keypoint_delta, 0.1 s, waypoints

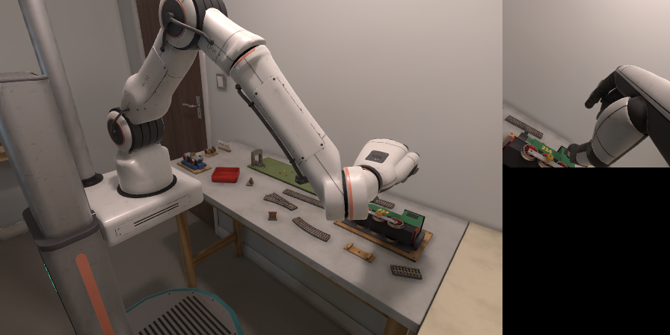R 324 314 597, 49 71 51, 48 -71 52, 52, tips 21 16 177, 21 117 178, 8 62 105, -14 57 94, -30 55 84. Camera 1376, -1 42 91, 100 2 0

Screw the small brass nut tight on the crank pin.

done
